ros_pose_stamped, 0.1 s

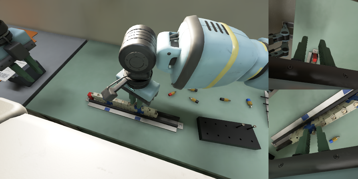R 377 73 85, -1 1 -100, 34 94 0, 16. L 340 409 156, 0 0 -100, 100 -1 0, 26. Base. Head 17 54. Camera 189 22 433, 56 17 -81, 30 -95 0
right_pose: {position: {x: 0.3774, y: 0.0725, z: 0.0845}, orientation: {x: -0.172, y: -0.985, z: -0.003, w: 0.004}}
right_gripper: {position: 0.0161}
left_pose: {position: {x: 0.3401, y: 0.4093, z: 0.1562}, orientation: {x: 0.710, y: 0.704, z: 0.001, w: 0.001}}
left_gripper: {position: 0.0262}
base: {forward: 0.0000, left: 0.0000, turn_left: 0.000}
head: {pan: 0.302, tilt: 0.949}

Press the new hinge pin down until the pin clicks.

right_pose: {position: {x: 0.3774, y: 0.0725, z: 0.0955}, orientation: {x: -0.172, y: -0.985, z: -0.003, w: 0.004}}
left_pose: {position: {x: 0.3400, y: 0.4095, z: 0.1562}, orientation: {x: 0.710, y: 0.704, z: 0.001, w: 0.001}}
head: {pan: 0.301, tilt: 0.947}
